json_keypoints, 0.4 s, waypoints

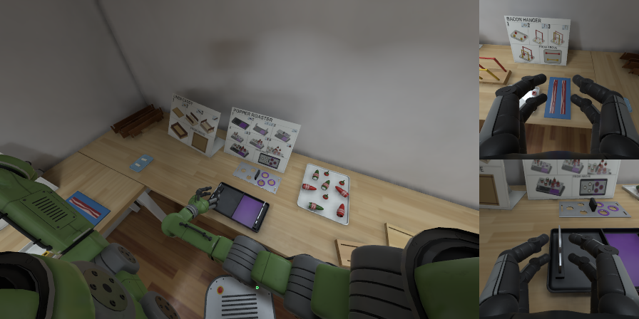R 511 113 75, 75 -47 -46, -51 -86 3, 30, tips 19 -23 147, 18 23 147, -18 23 146, -18 -23 147. L 414 683 378, 35 74 -58, 91 -43 0, 40, tips 18 28 147, 18 -28 147, -18 -28 147, -18 28 147. Base. Camera 110 0 803, 65 -4 -76, -5 -100 0
{"right": {"points": [420.3, 168.9, 130.6, 523.5, 134.1, 74.4, 497.9, 91.5, 75.9], "thumb": [18.8, -22.8, 146.5], "index": [18.4, 23.0, 146.9], "middle": [-18.4, 22.8, 146.5], "ring": [-18.4, -23.3, 146.8]}, "left": {"points": [372.5, 593.8, 446.9, 441.3, 669.9, 377.7, 387.2, 695.2, 377.6], "thumb": [18.4, 27.9, 146.9], "index": [18.4, -27.8, 146.7], "middle": [-18.4, -27.8, 146.7], "ring": [-18.4, 27.8, 146.7]}, "base": [0.0, 0.0, 0.000]}

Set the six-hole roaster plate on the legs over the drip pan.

{"right": {"points": [444.2, 130.5, 180.2, 543.1, 98.6, 115.1, 517.5, 55.8, 116.3], "thumb": [18.9, -22.9, 146.5], "index": [18.4, 23.4, 146.7], "middle": [-18.4, 23.2, 146.9], "ring": [-18.4, -23.8, 146.6]}, "left": {"points": [372.2, 593.3, 447.1, 441.1, 669.3, 378.0, 386.8, 694.8, 378.0], "thumb": [18.4, 28.5, 146.9], "index": [18.4, -28.1, 146.8], "middle": [-18.4, -28.1, 146.8], "ring": [-18.4, 28.1, 146.8]}, "base": [-0.2, 0.0, 0.000]}
